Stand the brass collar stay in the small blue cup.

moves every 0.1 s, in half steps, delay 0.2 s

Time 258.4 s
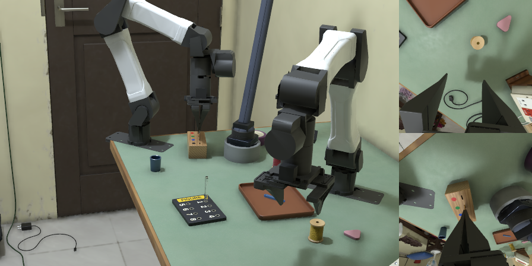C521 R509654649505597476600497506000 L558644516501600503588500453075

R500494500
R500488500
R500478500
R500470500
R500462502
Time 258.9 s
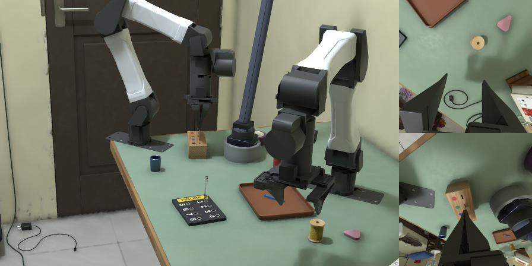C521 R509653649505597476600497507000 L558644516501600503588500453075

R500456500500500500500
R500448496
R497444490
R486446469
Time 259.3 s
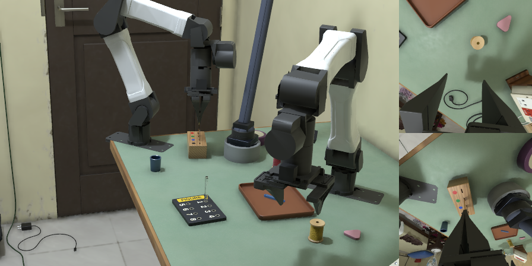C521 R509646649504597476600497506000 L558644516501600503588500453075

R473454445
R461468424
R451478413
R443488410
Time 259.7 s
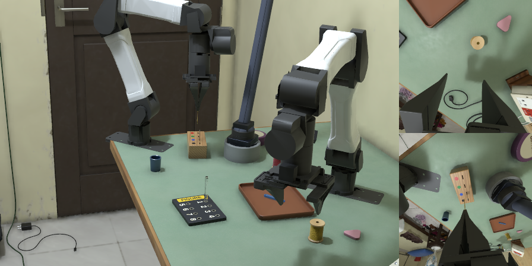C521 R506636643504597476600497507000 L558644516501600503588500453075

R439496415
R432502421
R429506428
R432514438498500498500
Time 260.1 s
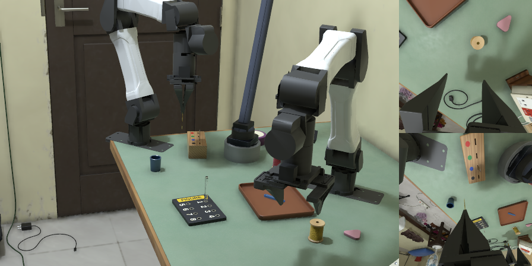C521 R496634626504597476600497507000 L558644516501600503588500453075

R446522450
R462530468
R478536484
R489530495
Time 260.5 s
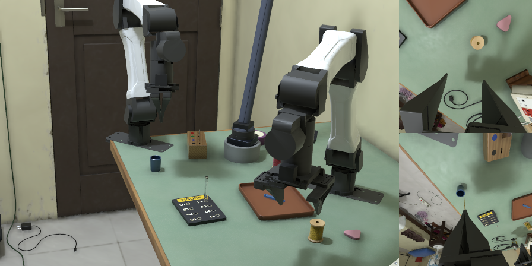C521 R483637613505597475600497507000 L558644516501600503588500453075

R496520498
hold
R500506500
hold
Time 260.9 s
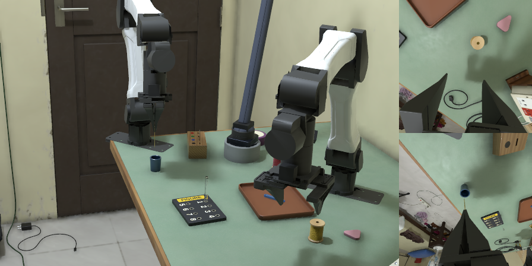C521 R480642611505597475600497507000 L558644516501600503588500453075

hold
R498510498500500496500
R498518496499500490500
R498524496501500488500
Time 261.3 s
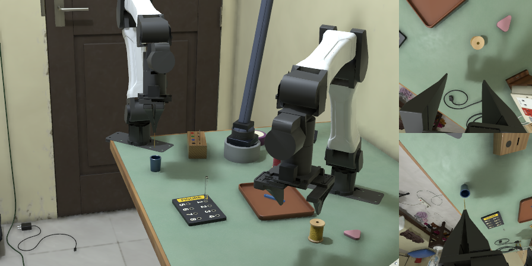C521 R480643611505597475600496507000 L558644516501600503588500453075

R500526498499500490500
R498532498499500492500
R496540500499498492500
R494540499501500492500
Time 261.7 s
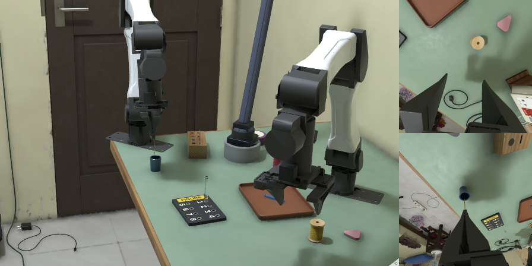C521 R480647611512596475599490507000 L558644516501600503588500453075

R494538499501500494500
R496528498500500496500
R498522500
hold
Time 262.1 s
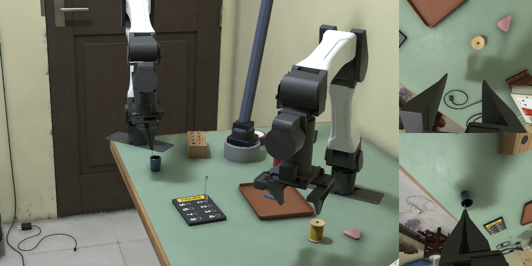C521 R479655610516595475599485507000 L558644516501600503588500453075

R500506500
hold
hold
R500502502502500500509
hold
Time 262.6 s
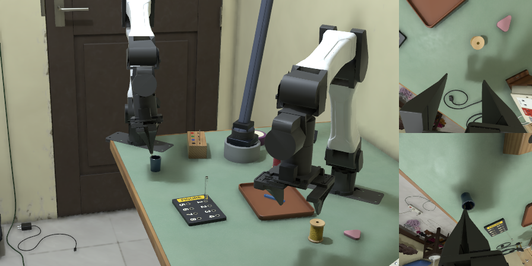C521 R479656610516595475599485507000 L558644516501600503588500453075

hold
R498500500500500498500
R500500500500500498508
hold
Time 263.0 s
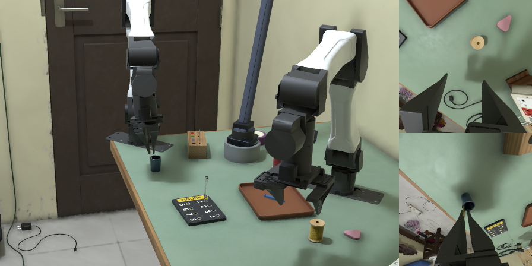C521 R479657610516595475599485507009 L558644516501600503588500453075

R500496500500500500517
R498488502
R500476502500500500511
R502456500
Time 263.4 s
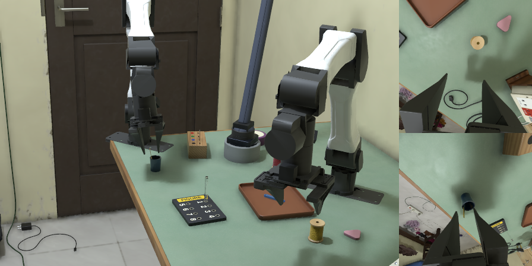C521 R479656611517595475599484507034 L558644516501600503588500453075

R500438498
R500432498
R502436500
R502452502
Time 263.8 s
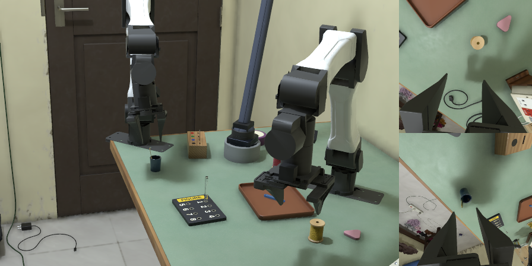C521 R479647611517595475599484507045 L558644516501600503588500453075

R500468502
R500484500
hold
hold
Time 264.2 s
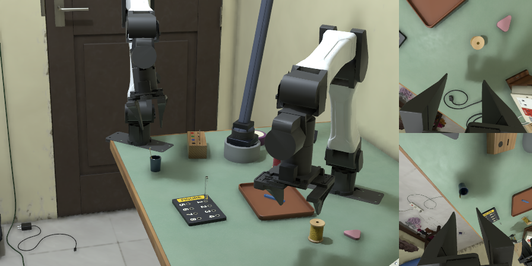C521 R479639611517595475599484507045 L558644516501600503588500453075

hold
R500498500
hold
hold
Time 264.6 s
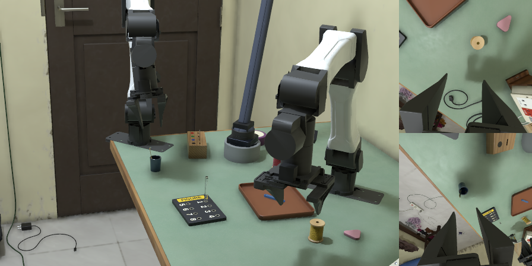C521 R479639611517595475599484507045 L558644516501600503588500453075

hold
hold
hold
hold
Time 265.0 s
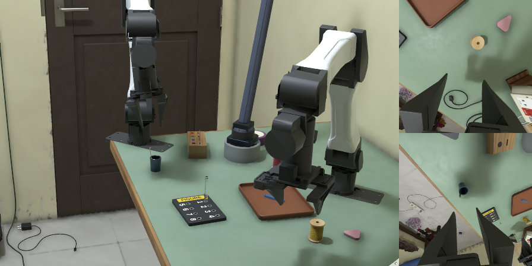C521 R479639611517595475599484507045 L558644516501600503588500453075

done
